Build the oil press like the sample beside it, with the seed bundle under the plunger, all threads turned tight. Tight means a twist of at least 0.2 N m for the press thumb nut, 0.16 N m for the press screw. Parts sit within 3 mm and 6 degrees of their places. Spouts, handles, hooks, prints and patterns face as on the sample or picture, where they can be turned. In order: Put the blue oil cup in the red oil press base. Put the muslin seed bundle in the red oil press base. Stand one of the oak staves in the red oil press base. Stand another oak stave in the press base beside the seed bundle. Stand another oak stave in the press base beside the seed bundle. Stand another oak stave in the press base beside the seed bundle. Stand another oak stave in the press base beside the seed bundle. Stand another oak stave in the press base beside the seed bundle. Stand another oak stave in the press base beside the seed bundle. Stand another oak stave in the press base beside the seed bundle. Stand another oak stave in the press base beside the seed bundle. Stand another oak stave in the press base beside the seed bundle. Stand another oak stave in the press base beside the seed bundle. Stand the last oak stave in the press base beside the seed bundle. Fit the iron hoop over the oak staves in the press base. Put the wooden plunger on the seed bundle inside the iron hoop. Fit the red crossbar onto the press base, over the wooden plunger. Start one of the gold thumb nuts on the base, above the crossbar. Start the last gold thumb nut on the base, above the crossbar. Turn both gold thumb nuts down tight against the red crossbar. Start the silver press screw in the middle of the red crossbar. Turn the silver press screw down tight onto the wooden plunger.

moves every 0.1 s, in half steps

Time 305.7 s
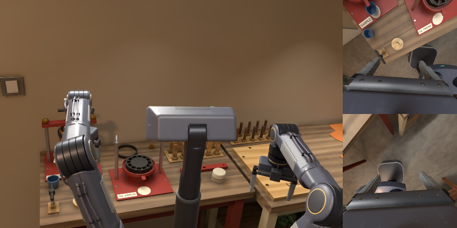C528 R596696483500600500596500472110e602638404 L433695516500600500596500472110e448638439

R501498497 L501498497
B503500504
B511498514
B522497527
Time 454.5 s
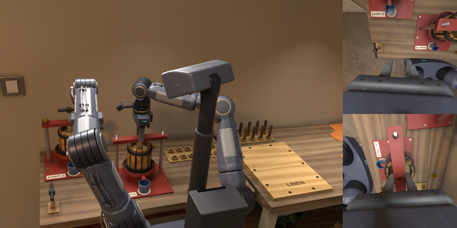C528 R482701566499600500470500595035e559654551 L437688525500600500597500524038e454638449

R502500499
R502496499 L504500499500500500507
R502480499 L518508502500498500500
R507462500 L541518506500494500500
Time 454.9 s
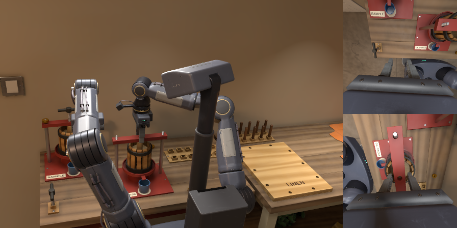C528 R482701566499600500470500595042e558654551 L437688525500600500597500524038e454639449

R529454504 L569532513500490500500
R556454508 L592544517500488500500
R587460513e571482490 L606552520500486500500
R609468518 L608554520500484500500
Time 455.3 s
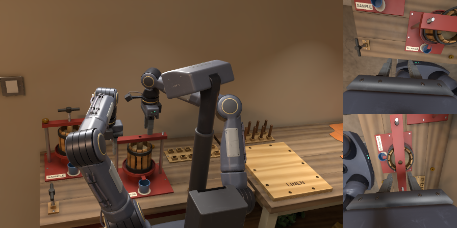C528 R493691568499600500470500595042e567650549 L456698529500600500595500533045e453639451

R616472520 L608554520500484500500
R618470521 L610554519502484499500
R617470519 L608554520502484499500
R620470520 L610556522502484499500
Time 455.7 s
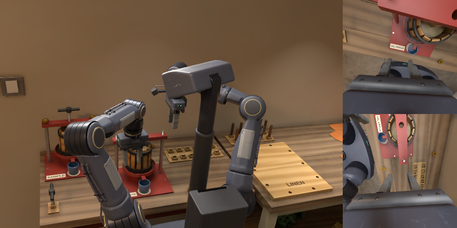C528 R518685572499600500470500595042e587645540 L480710534499600500590501544045e449638463

R620470520 L610556522501484497500
R614472519501500497500 L606552520501484497500
R614470519 L607554522500484500500
R609472518 L610554522500484500500
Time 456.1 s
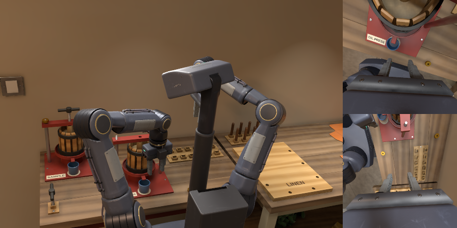C528 R544678577499600500470500595042e599642526 L503723539499600499584501554045e452639486

R581480512 L607554522502484499500
R552486506 L604554521502482499500
R526492502 L604554521502482499500e571526590
L600550522502484499500
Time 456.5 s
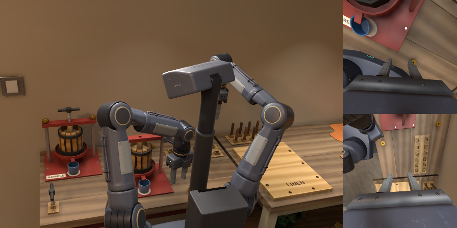C528 R556675579500600500470500595042e601641520 L527735543499600499577501564045e466644507

R499498498 L575538517502490499500
L550526512502492499500
L522512504
hold
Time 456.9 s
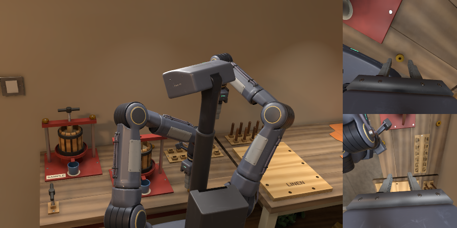C528 R557675580500600500470500595042e601641520 L539741546499600500572501569045e476647515

L497498499
hold
hold
hold
R498500497 L496498498
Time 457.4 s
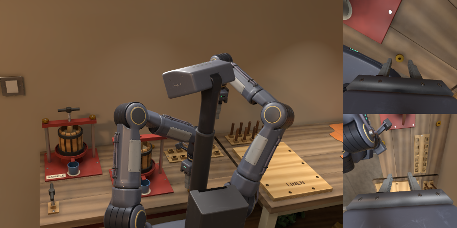C528 R557675580500600500470500595042e601641520 L538741546500600500572500569045e476647514

R495500496
L496498498
hold
hold
hold
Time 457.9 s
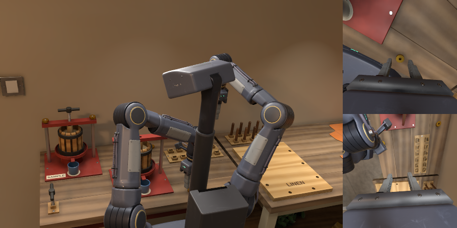C528 R556675579500600500470500595042e601641520 L538741546500600500572500569045e476647514

L501514497
L501530497
L501538497
L501538497502500499460
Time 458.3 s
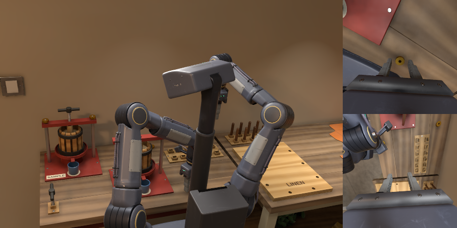C528 R556675579500600500470500595042e601641520 L538747546500600500573500569045e477649516

L499524498502500499460
L499506498500500500460
hold
L499498498500500500467
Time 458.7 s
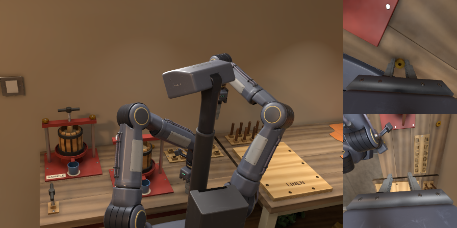C528 R556675579500600500470500595042e601641520 L538750546500600500572500569026e478649517

hold
R496500498500500500503 L499496498
R487510506 L499478498
R472524516500498500500 L496456498
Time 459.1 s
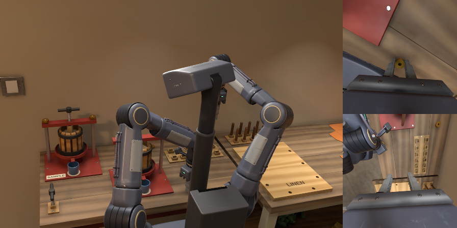C528 R554677581500600500470500595042e601641521 L538747546500600500573500569026e478649517

R452546533500496500500e495520559 L487434499
R434566545500494500500 L477418501500496500500
R427576552500492500500 L460410505500478500500e456478457
R424576552500492500500 L440408507500458500500
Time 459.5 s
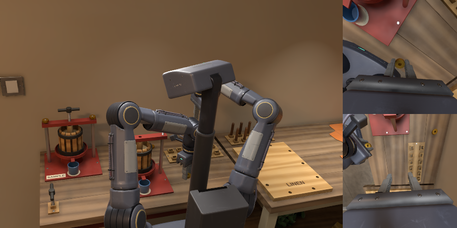C528 R541692591500600499465501594045e598646537 L532729547500600500564500577026e471644509

R424576552500494500500 L419414509500442500500
R422576553503494501500 L406420511500434500500
R422576553503494501500 L398424514500430500500
R425578554501494502500 L395426513498430501500
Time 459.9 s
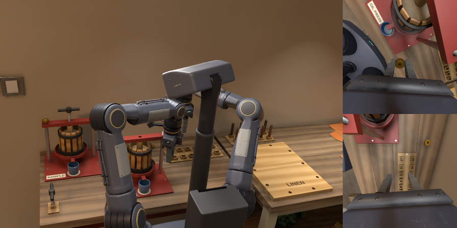C528 R524709603500600500461501592045e587655554 L511712551500600500519500598026e461639494

R425576554501494502500 L397428512498432501500
R426574555503494501500 L398430514500432500500
R426576555502494499500 L396430515501430502500
R426578555500492500500 L392434516501430502500
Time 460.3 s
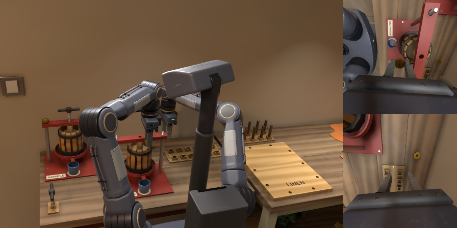C528 R507726615501600499456501590045e571667566 L488696554500600500467500594026e455638483

R428576554501492502500 L389446515498432501500
R433570551503494501500 L386460515498432501500
R447554539503496501500 L389472515501436502500
R466532525 L407486513501448502500
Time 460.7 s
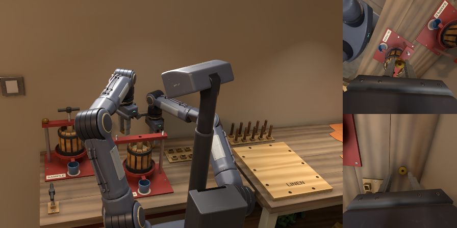C528 R494740625501600500453501588045e553682572 L464689558500600500426500568026e452638480

R486514512501498502500 L441506506501468502500
L475522503501488502500
L496518501
R503496501 L502506499500500500500
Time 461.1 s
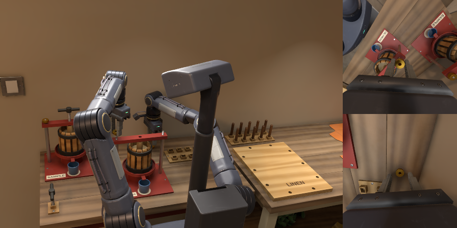C528 R493741626500600500452500588045e550684572 L458692558500600500420500560026e451638480

hold
hold
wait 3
R503498498 L504498499
hold
